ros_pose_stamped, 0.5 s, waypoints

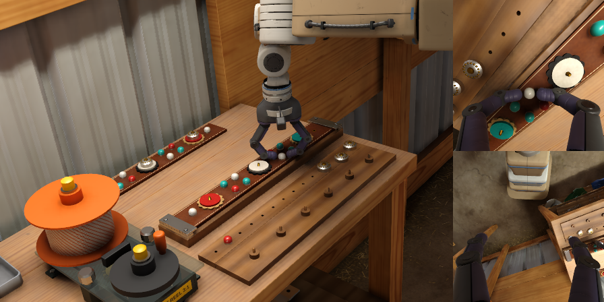R 285 16 303, 0 0 -100, 0 100 0, 126, tips 0 -74 146, 0 74 147. L 437 409 29, 0 0 -100, 34 94 0, 19, tips 0 20 129, 0 -16 130. Base. Camera -618 887 717, 83 -28 -49, -37 -92 -11
right_pose: {position: {x: 0.2845, y: 0.0164, z: 0.3032}, orientation: {x: 0.000, y: -1.000, z: 0.001, w: 0.001}}
right_gripper: {position: 0.1261}
right_thumb: {thumb_x: 0.0000, thumb_y: -0.0744, thumb_z: 0.1461}
right_index: {index_x: 0.0000, index_y: 0.0736, index_z: 0.1467}
left_pose: {position: {x: 0.4374, y: 0.4095, z: 0.0293}, orientation: {x: -0.173, y: -0.985, z: 0.000, w: 0.002}}
left_gripper: {position: 0.0194}
left_thumb: {thumb_x: 0.0000, thumb_y: 0.0195, thumb_z: 0.1294}
left_index: {index_x: 0.0000, index_y: -0.0165, index_z: 0.1302}
base: {forward: 0.0000, left: 0.0000, turn_left: 0.000}

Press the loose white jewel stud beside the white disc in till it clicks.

right_pose: {position: {x: 0.2844, y: 0.0163, z: 0.3034}, orientation: {x: 0.000, y: -1.000, z: 0.001, w: 0.001}}
left_pose: {position: {x: 0.4381, y: 0.4093, z: 0.0412}, orientation: {x: -0.174, y: -0.985, z: 0.000, w: 0.003}}
left_gripper: {position: 0.0022}
left_thumb: {thumb_x: 0.0000, thumb_y: 0.0107, thumb_z: 0.1303}
left_index: {index_x: 0.0000, index_y: -0.0082, index_z: 0.1310}
base: {forward: 0.0003, left: -0.0002, turn_left: -0.001}
